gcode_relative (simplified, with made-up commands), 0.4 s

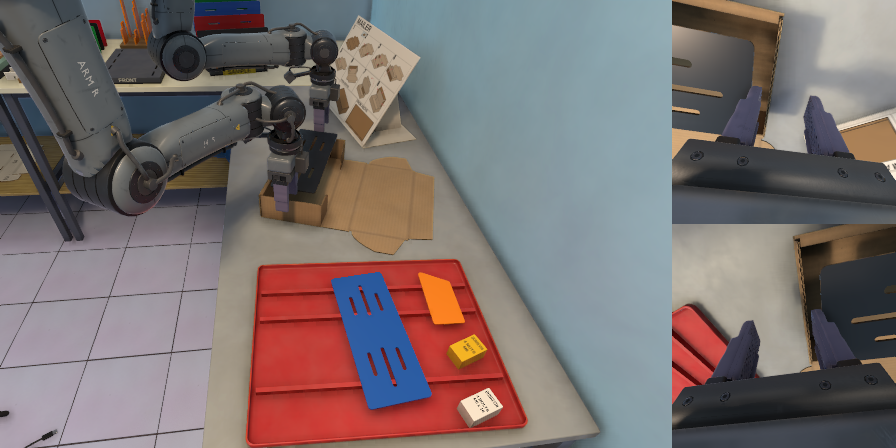R 233 69 94, 0 -2 -100, 18 98 -2, 57. L 294 410 100, 1 1 -100, 17 99 1, 47. Base. Camera 330 -655 657, 2 75 -66, 100 2 5

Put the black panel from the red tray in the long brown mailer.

T1 G91 G1 X-1.1 Y2.7 Z0.0 A0.0 B0.0 C0.0 S59.9
T2 G91 G1 X-0.8 Y2.8 Z-0.2 A0.0 B0.0 C0.0 S50.3
